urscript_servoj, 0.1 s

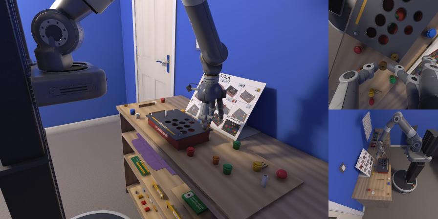R joints 19 43 4 109 -14 32 -46, 552 -142 125, 0 0 -100, 90 43 0, 20, tips 0 -23 176, 30 108 170, 0 20 177, -30 101 174. Torso joints 870. Base. Camera -5 -688 477, 49 79 -36, 85 -53 1
servoj([0.3402, 0.7515, 0.0687, 1.9067, -0.2363, 0.5594, -0.7976])
rq_move(221)
set_thumb([0.000, -0.023, 0.176])
set_index([0.030, 0.108, 0.170])
set_middle([0.000, 0.020, 0.177])
set_ring([-0.030, 0.101, 0.174])
set_torso([0.870])
set_base([0.000, 0.000, 0.0000])

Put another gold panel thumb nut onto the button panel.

servoj([0.3949, 0.7233, 0.1432, 1.9801, -0.3589, 0.5283, -1.0423])
rq_move(246)
set_thumb([0.000, -0.016, 0.173])
set_index([0.030, 0.107, 0.171])
set_middle([0.000, 0.009, 0.173])
set_ring([-0.030, 0.098, 0.175])
